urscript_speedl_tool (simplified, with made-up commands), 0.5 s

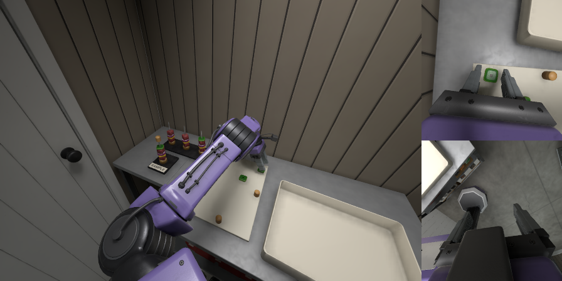R 497 264 -230, 0 100 0, 58 0 -82, 94. L 260 565 572, 41 88 -24, -50 0 -86, 45. Base. Head 55 36. Camera 620, 0 59 81, 100 0 0

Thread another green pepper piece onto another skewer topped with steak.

right: speedl(in_tool([0.000, 0.000, 0.000, 0.00, 0.00, 0.00]), a=5)
right: rq_move(0)
left: speedl(in_tool([-0.015, 0.001, 0.027, 0.01, 0.00, -0.01]), a=5)
left: rq_move(153)
set_base([0.000, 0.000, 0.000])
set_head([0.00, 0.00])
